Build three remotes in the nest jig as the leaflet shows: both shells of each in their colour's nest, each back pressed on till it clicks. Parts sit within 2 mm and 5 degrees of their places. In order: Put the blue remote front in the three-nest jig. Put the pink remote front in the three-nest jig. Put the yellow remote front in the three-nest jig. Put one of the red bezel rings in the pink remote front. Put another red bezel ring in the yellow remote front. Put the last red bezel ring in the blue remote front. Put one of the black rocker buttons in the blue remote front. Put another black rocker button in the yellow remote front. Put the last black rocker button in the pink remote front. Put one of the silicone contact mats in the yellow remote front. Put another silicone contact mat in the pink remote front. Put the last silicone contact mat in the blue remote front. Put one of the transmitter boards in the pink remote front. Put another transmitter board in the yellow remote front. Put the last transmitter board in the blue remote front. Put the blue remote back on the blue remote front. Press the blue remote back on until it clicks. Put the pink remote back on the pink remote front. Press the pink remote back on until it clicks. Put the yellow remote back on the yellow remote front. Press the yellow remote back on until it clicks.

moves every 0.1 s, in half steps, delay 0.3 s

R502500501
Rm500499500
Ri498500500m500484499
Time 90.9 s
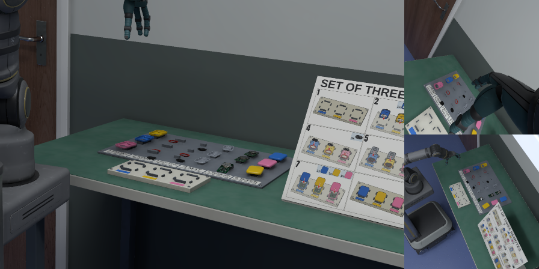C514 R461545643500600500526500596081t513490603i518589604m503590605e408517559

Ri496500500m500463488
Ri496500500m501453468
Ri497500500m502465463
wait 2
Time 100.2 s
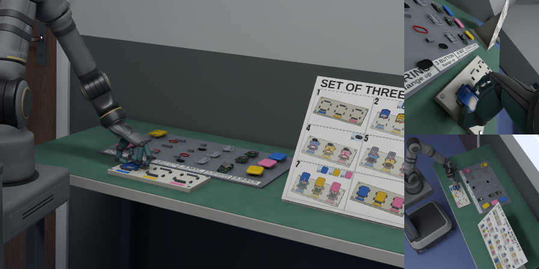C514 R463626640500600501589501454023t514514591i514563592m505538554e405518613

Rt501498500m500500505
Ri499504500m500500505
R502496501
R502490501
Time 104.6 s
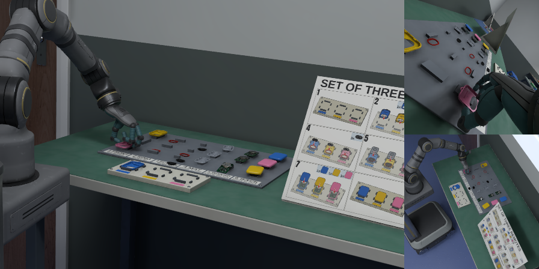C514 R454626684500600501583501444026t513512591i513566592m505537562e404537636

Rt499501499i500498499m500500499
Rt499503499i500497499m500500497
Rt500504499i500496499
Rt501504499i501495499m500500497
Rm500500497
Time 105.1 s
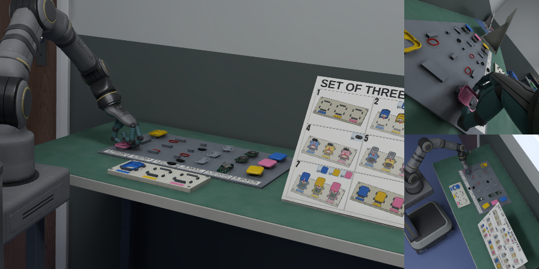C514 R454626684500600501583501444023t514514591i514562592m505537562e404537636

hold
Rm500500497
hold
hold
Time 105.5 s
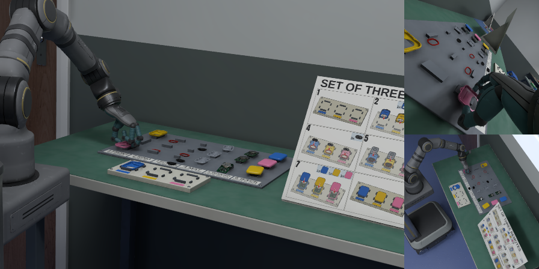C514 R454626684500600501583501444021t514515590i514561592m505537558e404537636

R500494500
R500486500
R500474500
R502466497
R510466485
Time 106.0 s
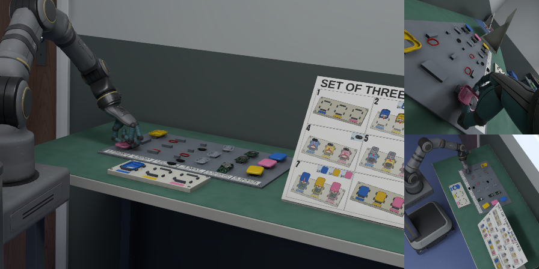C514 R454625685500600501583501444021t514516591i514562592m505537555e404536636

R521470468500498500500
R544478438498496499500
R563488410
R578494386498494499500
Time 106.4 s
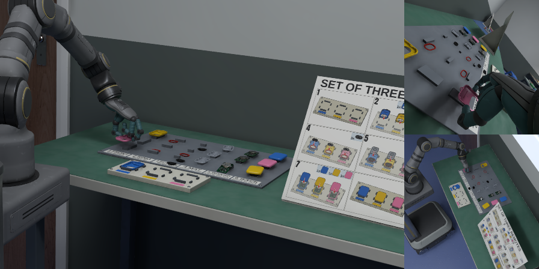C514 R454620683500600501583501444021t514516591i514562592m505537555e403534634

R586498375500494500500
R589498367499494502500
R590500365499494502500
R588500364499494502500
